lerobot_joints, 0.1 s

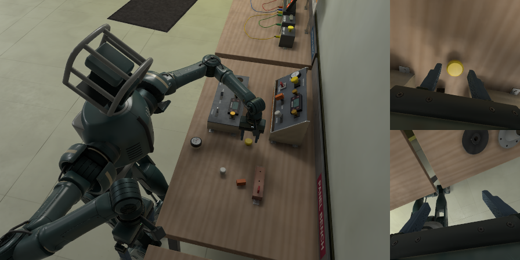R joints 151 70 -114 110 -60 114 -138, 328 -348 324, 1 0 -100, 0 -100 0, 110. L joints 85 65 -92 97 -93 84 -47, 460 358 41, 0 0 -100, -98 -18 0, 55. Torso joints 380. Base. Camera 595 -599 1107, -27 62 -73, 92 40 0
{"right_j1.pos": 151.0, "right_j2.pos": 70.4, "right_j3.pos": -114.3, "right_j4.pos": 110.1, "right_j5.pos": -59.7, "right_j6.pos": 114.5, "right_j7.pos": -138.0, "right_grip.pos": 100, "left_j1.pos": 84.7, "left_j2.pos": 65.0, "left_j3.pos": -91.5, "left_j4.pos": 97.5, "left_j5.pos": -93.1, "left_j6.pos": 84.3, "left_j7.pos": -47.2, "left_grip.pos": 50, "t1.pos": 380.4, "forward.pos": 0.0, "left.pos": 0.0, "turn_left.pos": 0.0}

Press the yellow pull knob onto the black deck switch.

{"right_j1.pos": 151.0, "right_j2.pos": 70.5, "right_j3.pos": -114.3, "right_j4.pos": 110.1, "right_j5.pos": -59.7, "right_j6.pos": 114.5, "right_j7.pos": -138.0, "right_grip.pos": 100, "left_j1.pos": 82.9, "left_j2.pos": 64.5, "left_j3.pos": -92.1, "left_j4.pos": 96.6, "left_j5.pos": -93.8, "left_j6.pos": 82.3, "left_j7.pos": -47.5, "left_grip.pos": 50, "t1.pos": 380.5, "forward.pos": 0.0, "left.pos": 0.0, "turn_left.pos": 0.0}
